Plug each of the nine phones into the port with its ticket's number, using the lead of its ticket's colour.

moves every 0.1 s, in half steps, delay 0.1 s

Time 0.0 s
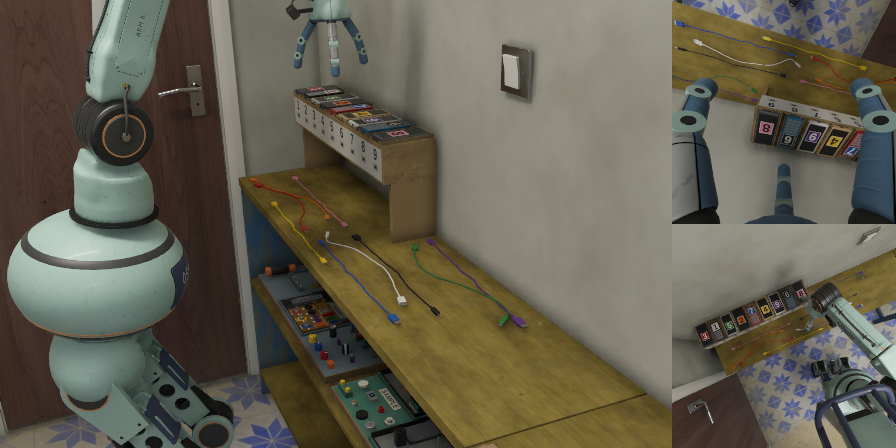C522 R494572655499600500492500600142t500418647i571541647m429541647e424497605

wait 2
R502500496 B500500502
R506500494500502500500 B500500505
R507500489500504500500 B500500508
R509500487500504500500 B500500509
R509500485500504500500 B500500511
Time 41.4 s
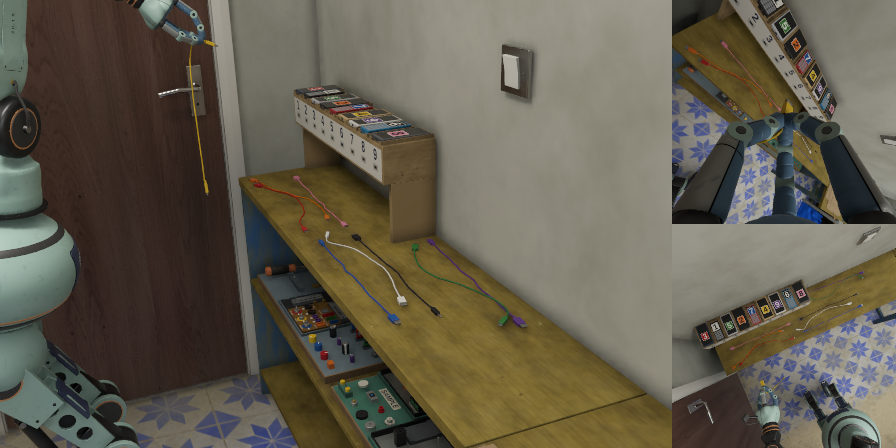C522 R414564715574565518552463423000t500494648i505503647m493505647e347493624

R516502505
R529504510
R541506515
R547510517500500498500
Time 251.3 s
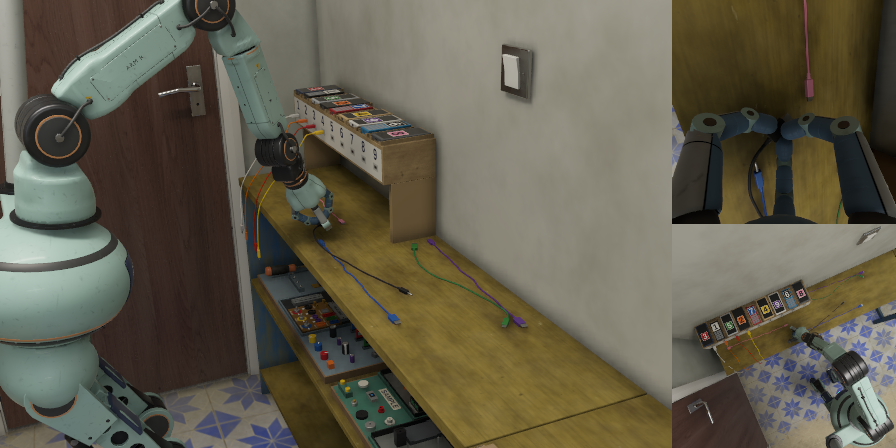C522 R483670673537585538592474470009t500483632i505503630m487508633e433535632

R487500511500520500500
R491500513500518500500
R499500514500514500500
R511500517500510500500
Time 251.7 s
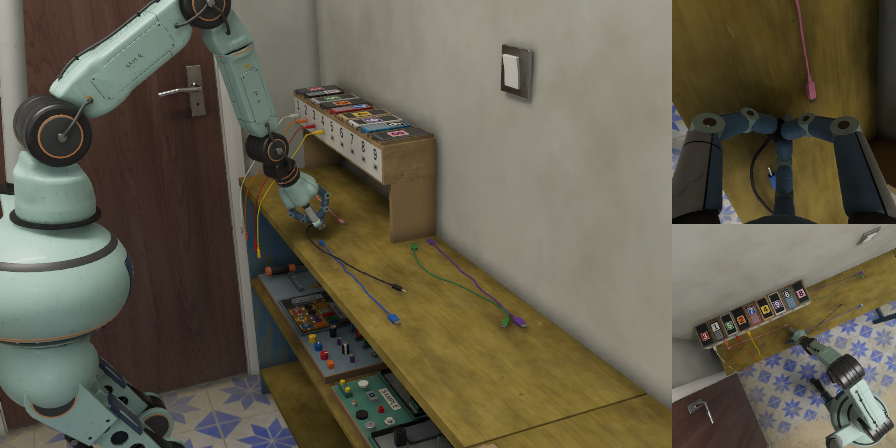C522 R482670676541585532587474458009t500483632i505503630m487508633e431535636

R522500523500506500500
R528498524
R525498518
R517500511
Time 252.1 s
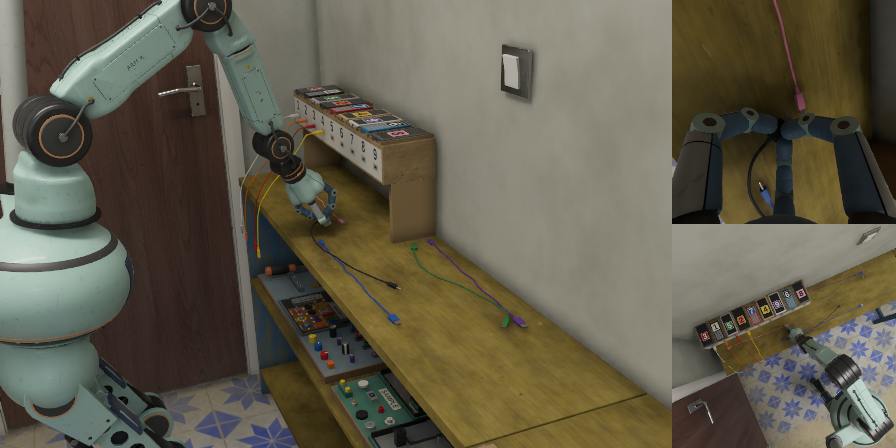C522 R487670681542585531586474456009t500483632i505503630m487508633e431537638

hold
R502500502
hold
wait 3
R500500498
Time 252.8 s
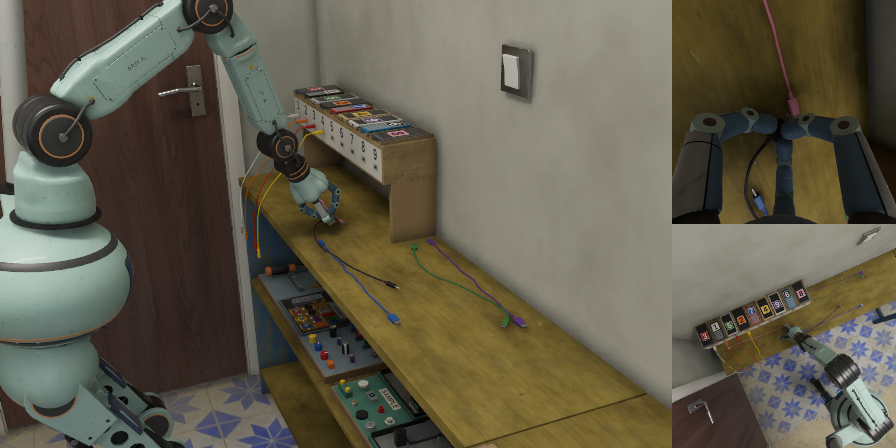C522 R488670681542585531586474456009t500483632i505503630m487508633e431537638

hold
hold
hold
R504502502500502500500
R512502505500506500500
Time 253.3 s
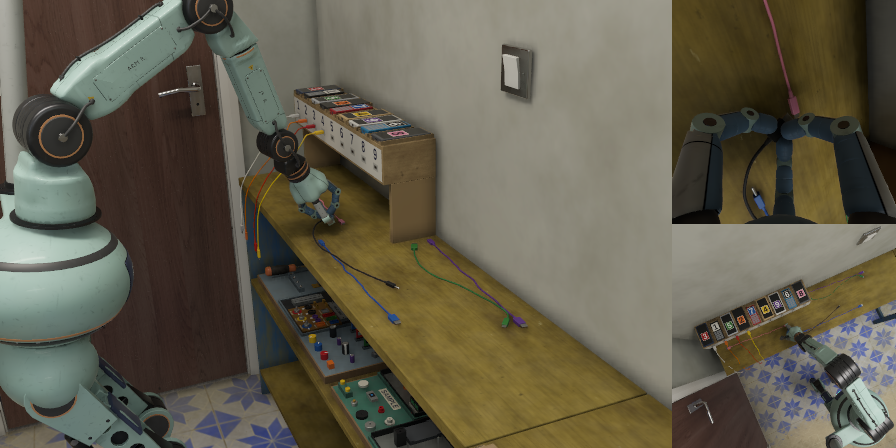C522 R488670681542585531586474456009t500483632i505503630m487508633e432537638

R521504511500510500500
R525506514502512500500
R525508512500510500500
R523508511500508498500
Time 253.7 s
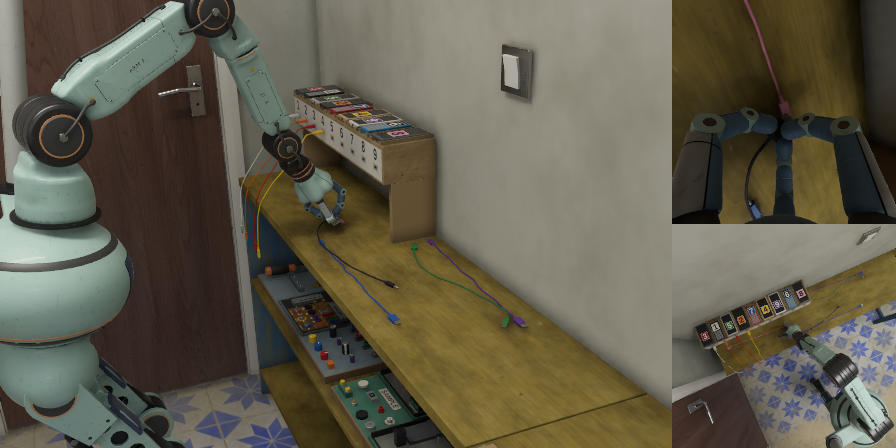C522 R492671683544585529582474449009t500483632i505503630m487508633e433541640

R519508511
R515508509
R510506505
R506504504
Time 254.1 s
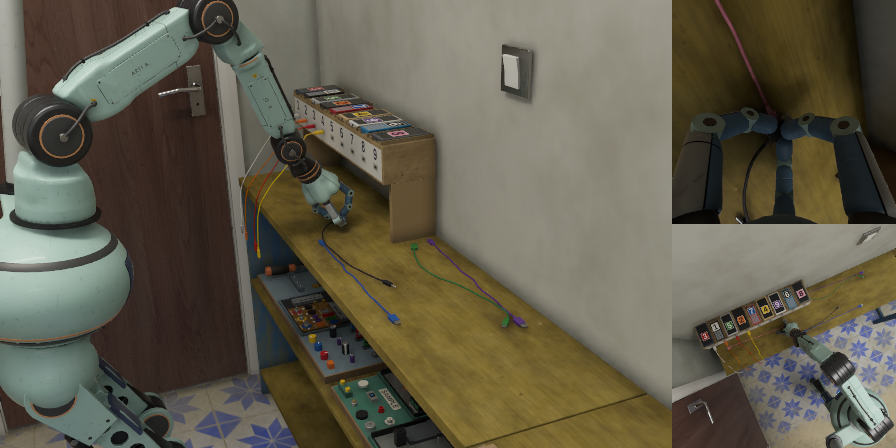C522 R496673685546585527581473447009t500483632i505503630m487508633e434544641

hold
hold
hold
hold
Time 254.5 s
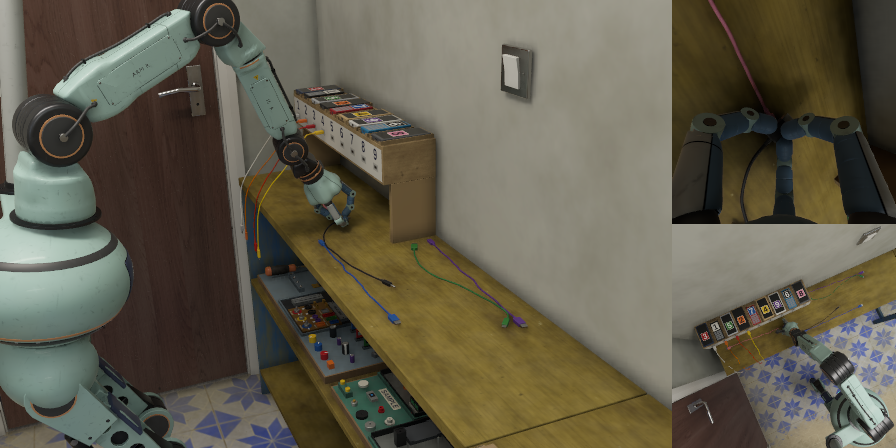C522 R496673685546585527581473447009t500483632i505503630m487508633e434544641

Rt500501499m501499499
Rt500500501m501500500
Rt500498500i502501500m498501500
Rt500495500i504502500m496502500
Rt500492500i512507501m492504500
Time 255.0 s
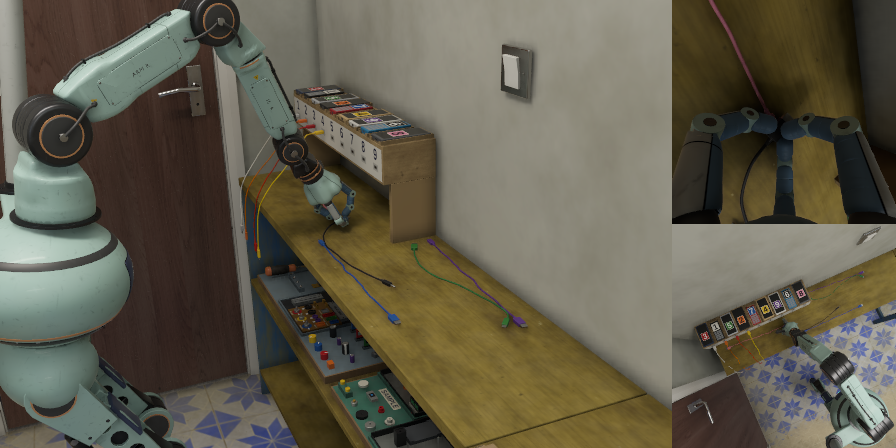C522 R496673685546585527581473447011t500482632i505503630m486509633e434544641

Rt500496500i512507502m495502500
Rt500499500m498501500
Rt500501500i505503501
Rt500501500
